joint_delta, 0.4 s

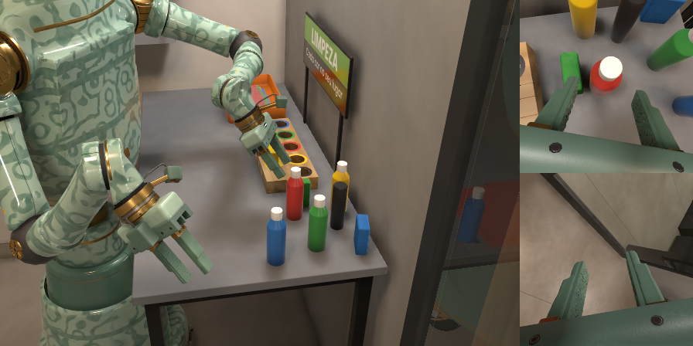R joints 24 12 11 123 150 127 43, 512 -333 214, 64 0 -77, 77 -1 64, 41. L joints 69 35 -84 115 65 -107 -59, 503 133 143, 57 7 -82, 12 -99 0, 58. Torso joints 347. Base. Camera 824 -864 763, -30 80 -52, 94 35 0

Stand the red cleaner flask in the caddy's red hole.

L482494494445448574446500 B500500500
